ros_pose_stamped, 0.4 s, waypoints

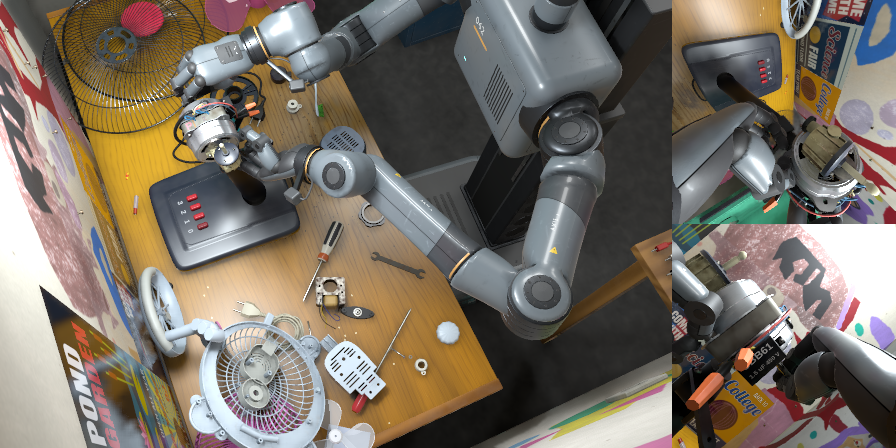R 676 -88 391, 64 -10 -77, 77 21 61, 0, tips 15 45 121, 24 50 124, 6 49 121, -14 43 56. L 619 1 371, 56 -80 21, -24 8 97, 1, tips 17 -34 108, 25 -58 109, 6 -44 75, -13 -40 66. Base. Camera 675 587 1384, -16 -35 -93, -94 33 4
right_pose: {position: {x: 0.6757, y: -0.0885, z: 0.3906}, orientation: {x: 0.601, y: 0.722, z: 0.176, w: 0.293}}
right_gripper: {position: 0.0000}
right_thumb: {thumb_x: 0.0151, thumb_y: 0.0446, thumb_z: 0.1215}
right_index: {index_x: 0.0237, index_y: 0.0499, index_z: 0.1239}
right_middle: {middle_x: 0.0056, middle_y: 0.0493, middle_z: 0.1211}
right_ring: {ring_x: -0.0136, ring_y: 0.0432, ring_z: 0.0562}
left_pose: {position: {x: 0.6186, y: 0.0007, z: 0.3707}, orientation: {x: 0.612, y: 0.144, z: 0.288, w: 0.722}}
left_gripper: {position: 0.0008}
left_thumb: {thumb_x: 0.0173, thumb_y: -0.0335, thumb_z: 0.1080}
left_index: {index_x: 0.0250, index_y: -0.0582, index_z: 0.1091}
left_middle: {middle_x: 0.0056, middle_y: -0.0435, middle_z: 0.0750}
left_ring: {ring_x: -0.0131, ring_y: -0.0400, ring_z: 0.0664}
base: {forward: 0.0000, left: 0.0000, turn_left: 0.000}

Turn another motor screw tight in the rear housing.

right_pose: {position: {x: 0.6739, y: -0.0875, z: 0.3928}, orientation: {x: 0.600, y: 0.723, z: 0.176, w: 0.294}}
right_gripper: {position: 0.0002}
right_thumb: {thumb_x: 0.0215, thumb_y: 0.0725, thumb_z: 0.1059}
right_index: {index_x: 0.0227, index_y: 0.0319, index_z: 0.1148}
right_middle: {middle_x: 0.0056, middle_y: 0.0406, middle_z: 0.1157}
right_ring: {ring_x: -0.0134, ring_y: 0.0426, ring_z: 0.0565}
left_pose: {position: {x: 0.6178, y: -0.0007, z: 0.3726}, orientation: {x: 0.652, y: 0.146, z: 0.224, w: 0.709}}
left_gripper: {position: 0.0000}
left_thumb: {thumb_x: 0.0172, thumb_y: -0.0339, thumb_z: 0.1075}
left_index: {index_x: 0.0243, index_y: -0.0516, index_z: 0.1090}
left_middle: {middle_x: 0.0056, middle_y: -0.0439, middle_z: 0.0747}
left_ring: {ring_x: -0.0134, ring_y: -0.0399, ring_z: 0.0665}
base: {forward: -0.0001, left: 0.0000, turn_left: 0.000}
